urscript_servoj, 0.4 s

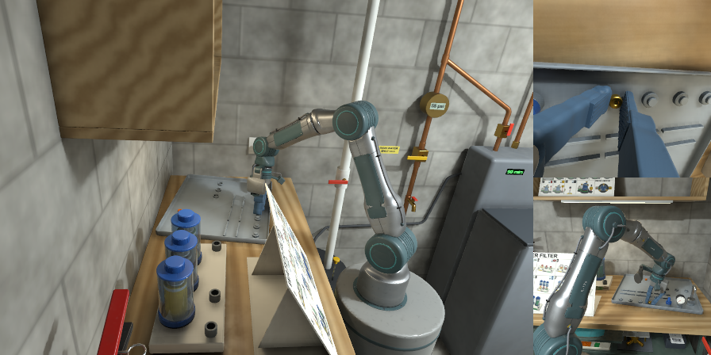R joints 16 22 102 14 62 -34, 522 -89 16, -4 24 -97, -17 95 24, 16. Torso joints 32. Base. Camera 51 1014 720, 34 -84 -42, -91 -40 7
servoj([0.2867, 0.3914, 1.7856, 0.2498, 1.0864, -0.5921])
rq_move(209)
set_torso([0.032])
set_base([0.000, 0.000, 0.0000])

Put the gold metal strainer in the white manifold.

servoj([0.2884, 0.3902, 1.7800, 0.2569, 1.0986, -0.5957])
rq_move(212)
set_base([0.000, 0.000, -0.0001])
